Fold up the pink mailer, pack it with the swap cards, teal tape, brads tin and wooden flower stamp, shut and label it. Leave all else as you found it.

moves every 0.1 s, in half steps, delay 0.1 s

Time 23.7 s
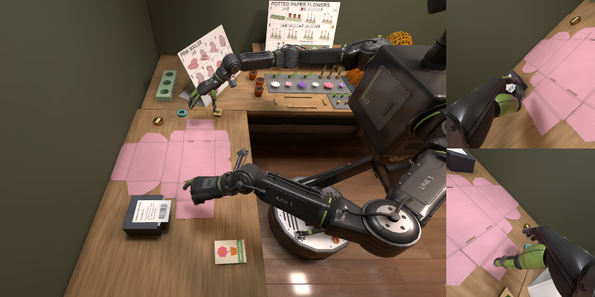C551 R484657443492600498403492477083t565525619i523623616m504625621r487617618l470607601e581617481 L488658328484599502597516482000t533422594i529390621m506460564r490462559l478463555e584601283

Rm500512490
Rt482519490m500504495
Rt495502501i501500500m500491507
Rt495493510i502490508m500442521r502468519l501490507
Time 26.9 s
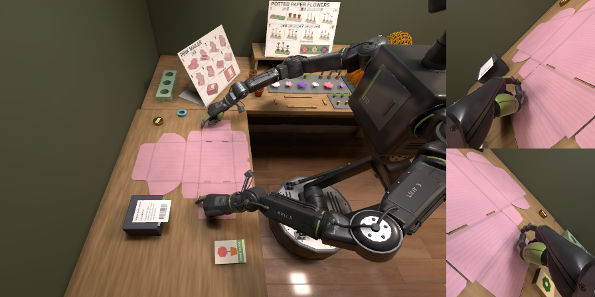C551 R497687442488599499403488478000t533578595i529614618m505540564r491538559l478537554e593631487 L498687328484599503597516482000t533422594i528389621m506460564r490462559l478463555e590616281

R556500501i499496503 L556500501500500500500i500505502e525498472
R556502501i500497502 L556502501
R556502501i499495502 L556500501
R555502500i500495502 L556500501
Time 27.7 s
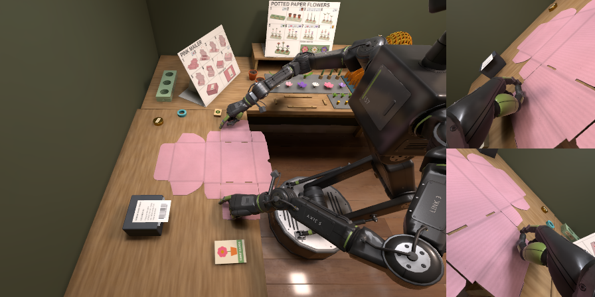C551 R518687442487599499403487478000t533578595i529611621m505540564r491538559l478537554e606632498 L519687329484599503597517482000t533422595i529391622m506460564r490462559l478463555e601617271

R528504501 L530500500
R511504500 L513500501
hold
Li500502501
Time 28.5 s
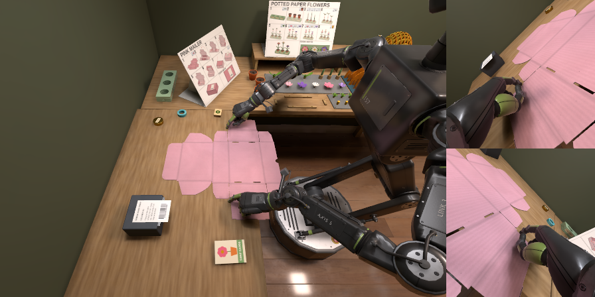C551 R524686442488599499403488478000t533578595i529607622m505540564r491538559l478537554e609631500 L526685332483599504597517482000t533422595i529393622m506460564r490462559l478463555e605617269

R483488510498488505500i500501500 L534474611500498509500e460534546
R482490512496482509500i501503499 L539490615502500510500e459546559
R481492514495478511500i501503499 L540496614502500510500i500499500e460548567
R479492513496476514500 L542504614502500510500e463556580
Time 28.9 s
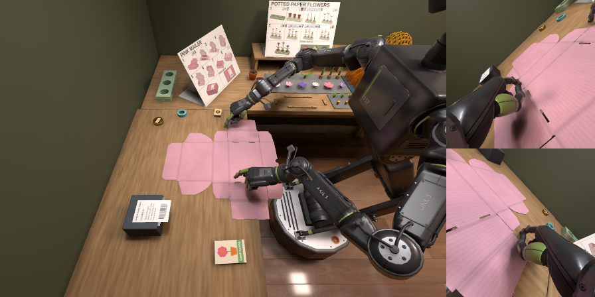C551 R520685444485599497406485470000t533578595i528607622m505540564r491538559l478537554e608628502 L533678355477597504596524483000t533422595i529391622m506460564r490462559l478463555e597623278

R479492513495476515500 L540510614502500510500e468558589
R479494513494476515500i500501500 L540522609500498509500e474558594
R477494514494478513500 L535530594500498509500e486552588
R477494512497480512500 L523534562501500507500
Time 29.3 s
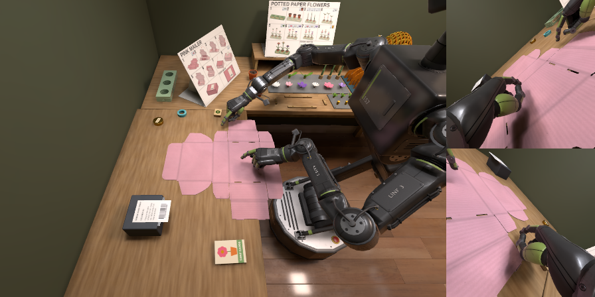C551 R515684446476597490415474455000t533578595i529610621m505540564r491538559l478537554e608624504 L541681379470595505594530484000t533422595i529390622m506460564r490462559l478463555e590635296

R481494509497482512500 L512536532
R481494509497482512500e488490497 L508532512501500503500
R481494509498484510500 L505524504
R482494505498482510500 L503518499501500503500
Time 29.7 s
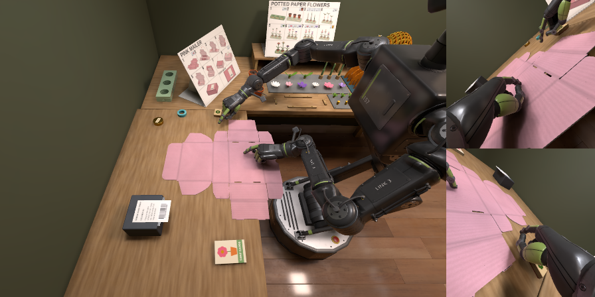C551 R510683449470594484424466444000t533578595i529610622m505540564r491538559l478537554e604619504 L544689389467594505593534485000t533422595i529390622m506460564r490462559l478463555e591642305

R479494504497480512500 L501516498502500510500
R473496506496478514500 L499518497502500520500
R470496509495476515500 L499516497503500528500
R469496511495474515500 L497516497504500530500i500503501e515516505
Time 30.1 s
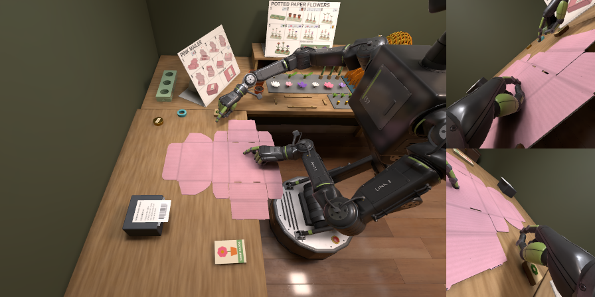C551 R504682451465590476438458434000t533578595i529610622m505540564r491538559l478537554e603631497 L544691389456589507588545486000t533421593i529389621m506460564r490462559l478463555e594646306

R468494508496476514500 L496516498504500530500
R468494508496476514500 L495514498502500529500t500502503
R481494505498484510500 L496514498502500529500t500503503
R493496501 L495514498504500530500t500503504i501503501
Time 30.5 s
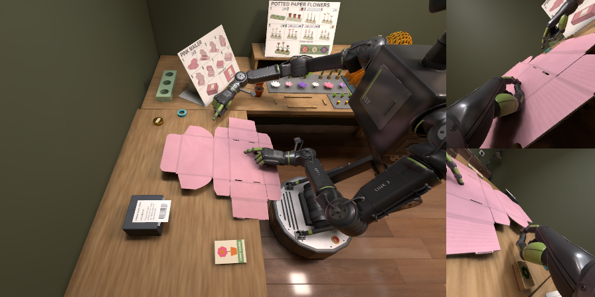C551 R498682453461586467453451427000t533578595i529610622m505540564r491538559l478537554e597634489 L542692389439578510577562487000t533420592i528389621m506460564r490462559l478463555e597649307

L495512498504500530500t500504504
L494512499502500529500t500504505
L494510499502500529500
L494510499505500528500t500504505
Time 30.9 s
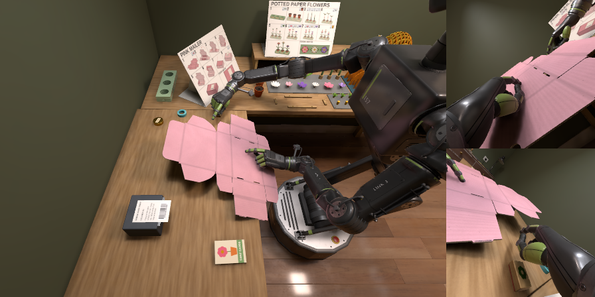C551 R497681453461585466456450426000t533578595i529610622m505540564r491538559l478537554e595634487 L541693390421560513559580490000t532421593i529390621m506460564r490462559l478463555e601654312

L494508499503500519500t500504504
Li500502501
Lt501504504
Lt501504504
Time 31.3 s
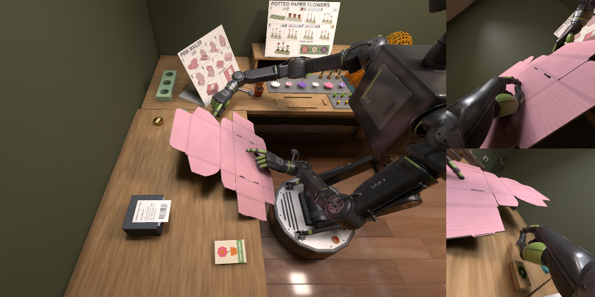C551 R497682453461585466456450426000t533578595i529610622m505540564r491538559l478537554e595634487 L540694390415550515549587492000t532421594i529390621m506460564r490462559l478463555e602655314

hold
Lt501505504
hold
hold
R502496496
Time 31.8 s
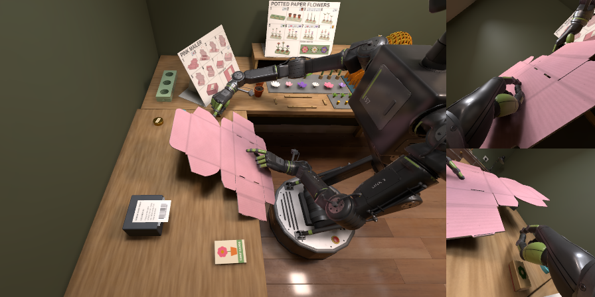C551 R497682453461585466455450426000t533578595i529610622m505540564r491538559l478537554e595634487 L540694390415550515549587492000t532422594i529390622m506460564r490462559l478463555e602655314

Li500502500
R501498498
Lt502504504
hold
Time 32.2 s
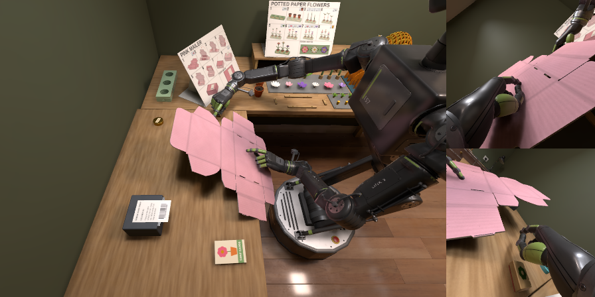C551 R497681453461585466455450426000t533578595i529610622m505540564r491538559l478537554e595634487 L540694390415550515549587492000t532422594i529390621m506460564r490462559l478463555e602655314

R501498494 Li500503501
R498504469500498500500
R496512444500496500500
R494516430500496500500e483510473 Lt501504504
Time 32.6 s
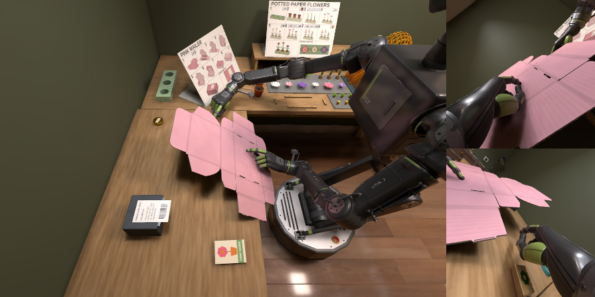C551 R496683447461585465457450425000t533578595i529610622m505540564r491538559l478537554e594635485 L540694390415550515549587492000t533422594i529391621m506460564r490462559l478463555e602655314

R491516431502496501500e482508470 Li499503502e493498506
R489512436e481506468
R487508444500498500500e480504467 Lt500504505i500502501
R484502452
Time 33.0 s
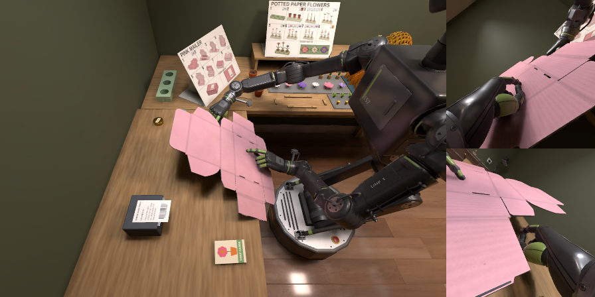C551 R494686435462586465458450424000t533578595i529610622m505540564r491538559l478537554e591636480 L540694390415550515549587492000t533422594i528391622m506460564r490462559l478463555e601655314

R481500454
R481500454
R482500457501500503500
R490500474500500504500 L500502496496498485500
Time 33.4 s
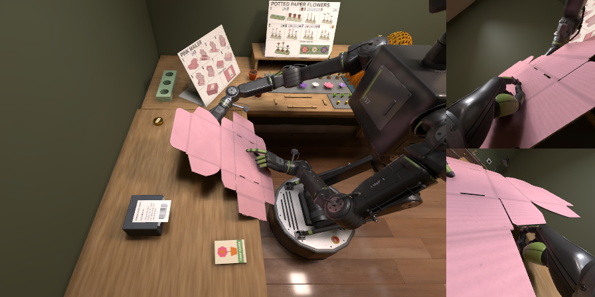C551 R490687425462585464458450424000t533578595i529610622m505540564r491538559l478537554e586636472 L540694390415550515549587492000t533422595i529391621m506460564r490462559l478463555e601655314

R498498490498500505500 L502500495494498469500t500503503
R501496498497500507500 L502498495491500461500
R499494497497500507500 L502498495491500461500
R497490497498498510500 L503498493492500459500t499504504e483478479
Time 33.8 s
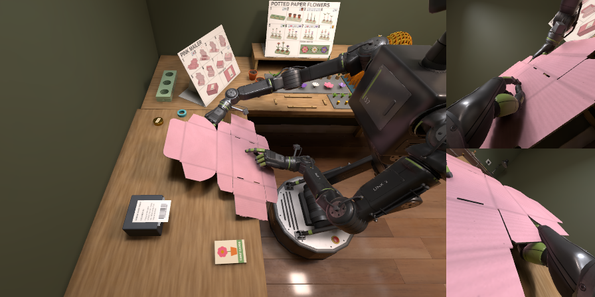C551 R489686423458583463461447425000t533578595i529610622m505540564r491538559l478537554e586637469 L541693390426566513566575489000t533422595i528390621m506460564r490462559l478463555e600653310

R497482497497496512500 L503498493492500459500t499503503e479476484
R496478498496496514500 L502498495492500459500e479476489
R496476498496496514500t499500499 L502498495492500459500t500498498
R495476498496496514500i500501499 L500500496491498457500t500497497i500507503
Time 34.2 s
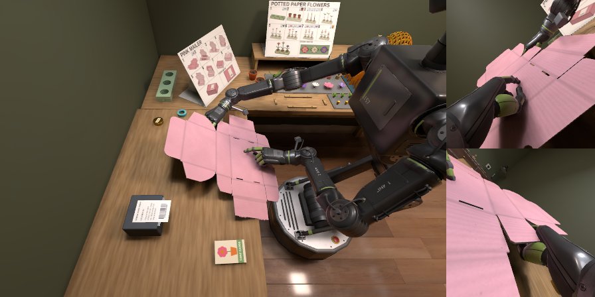C551 R488683422452578460467442425000t533578595i529609622m505540564r491538559l478537554e586638468 L543691389446583510582555487000t532425598i529384619m506460564r490462559l478463555e597648306

R494476499496496514500 L500500496490498454500
R494478499499494513500 L500500496490500454500i500510504e468470503
R496474498498492514500 L498500495491500455500i501512505
R507460499498484519500 L498506495493500466500i501514506
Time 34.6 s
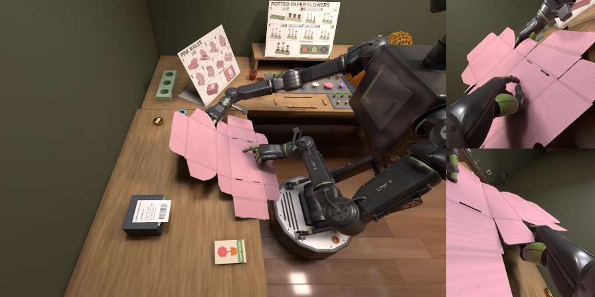C551 R486678422445571456478437425000t532578594i529608622m505540564r491538559l478537554e586638467 L544688389471595506594530485000t532422595i529381617m506460564r490462559l478463555e591642306

R524450500500476520500i500503499 Li501515506
R539450500498470514500 Li501515506
R549460497497466507500 Li501516506
R549472497504462506500i500503499 Li500517506
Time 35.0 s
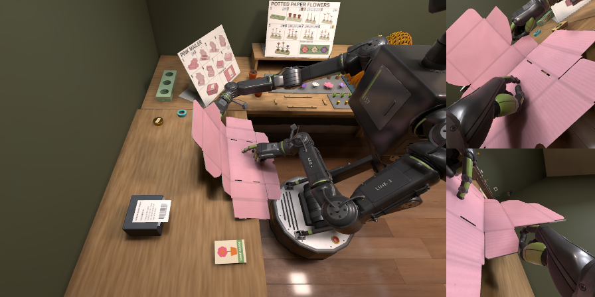C551 R493669422448564444501435424000t532578594i528609622m505540564r491538559l478537554e587637471 L544688389475597505595526485000t532422595i529384618m506460564r490462559l478463555e590641306

R549482497514458508500e481468509 Li500518507
R546490494522456510500i501502499 Li499518506
R541498492527456512500 Li499519506
R537506486530458515500
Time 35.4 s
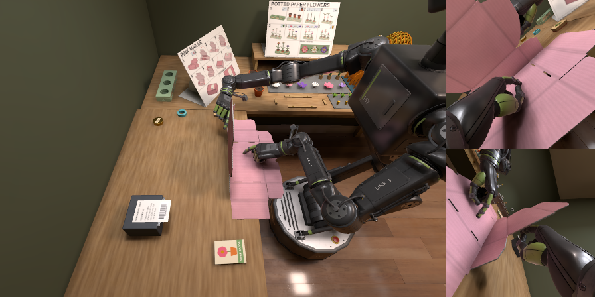C551 R502666421460568439526445421000t532578594i528611621m505540564r491538559l478537554e584632473 L544688389476597505596524485000t532422595i530391622m506460564r490462559l478463555e590641306

R531512485531464518500 Li498515504
R518510488521478511500i502500500
hold
Ri502499500 Li497514504
